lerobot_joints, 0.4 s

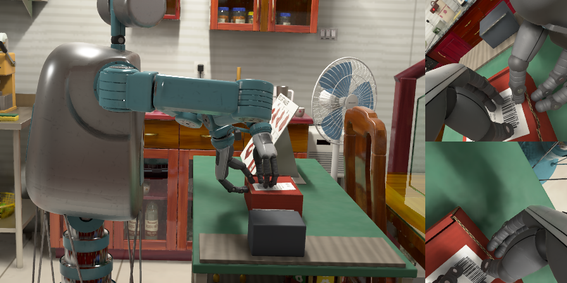R joints 98 18 -107 118 61 -73 -72, 448 -33 76, 82 6 -57, -58 11 -81, 14, tips 15 33 124, 21 62 125, 4 62 125. L joints 71 18 -67 89 74 -66 -21, 497 -31 84, 3 0 -100, -14 99 -1, 30, tips 14 -25 125, 21 -71 125, 4 -70 125. Torso joints 266. Base. Camera -10 -1625 510, 21 96 -19, 98 -21 4
{"right_j1.pos": 97.6, "right_j2.pos": 18.3, "right_j3.pos": -106.6, "right_j4.pos": 117.6, "right_j5.pos": 60.9, "right_j6.pos": -73.4, "right_j7.pos": -72.0, "right_grip.pos": 15, "right_thumb_x.pos": 14.9, "right_thumb_y.pos": 32.6, "right_thumb_z.pos": 124.2, "right_index_x.pos": 20.9, "right_index_y.pos": 61.7, "right_index_z.pos": 125.2, "right_middle_x.pos": 3.9, "right_middle_y.pos": 61.7, "right_middle_z.pos": 125.4, "left_j1.pos": 71.3, "left_j2.pos": 18.0, "left_j3.pos": -67.4, "left_j4.pos": 88.9, "left_j5.pos": 73.9, "left_j6.pos": -65.6, "left_j7.pos": -20.9, "left_grip.pos": 32, "left_thumb_x.pos": 14.2, "left_thumb_y.pos": -24.9, "left_thumb_z.pos": 124.7, "left_index_x.pos": 21.2, "left_index_y.pos": -70.6, "left_index_z.pos": 125.2, "left_middle_x.pos": 3.8, "left_middle_y.pos": -69.8, "left_middle_z.pos": 125.0, "t1.pos": 266.5, "forward.pos": 0.0, "left.pos": 0.0, "turn_left.pos": 0.0}

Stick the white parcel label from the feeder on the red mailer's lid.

{"right_j1.pos": 97.6, "right_j2.pos": 18.3, "right_j3.pos": -106.6, "right_j4.pos": 117.6, "right_j5.pos": 61.0, "right_j6.pos": -73.4, "right_j7.pos": -72.1, "right_grip.pos": 15, "right_thumb_x.pos": 14.9, "right_thumb_y.pos": 32.6, "right_thumb_z.pos": 124.1, "right_index_x.pos": 21.9, "right_index_y.pos": 60.7, "right_index_z.pos": 126.2, "right_middle_x.pos": 3.9, "right_middle_y.pos": 61.6, "right_middle_z.pos": 125.5, "left_j1.pos": 70.6, "left_j2.pos": 19.4, "left_j3.pos": -67.4, "left_j4.pos": 92.1, "left_j5.pos": 74.1, "left_j6.pos": -66.5, "left_j7.pos": -20.0, "left_grip.pos": 35, "left_thumb_x.pos": 17.9, "left_thumb_y.pos": -21.6, "left_thumb_z.pos": 125.5, "left_index_x.pos": 21.3, "left_index_y.pos": -69.1, "left_index_z.pos": 126.2, "left_middle_x.pos": 3.7, "left_middle_y.pos": -69.8, "left_middle_z.pos": 125.0, "t1.pos": 266.1, "forward.pos": 0.1, "left.pos": 0.0, "turn_left.pos": 0.0}
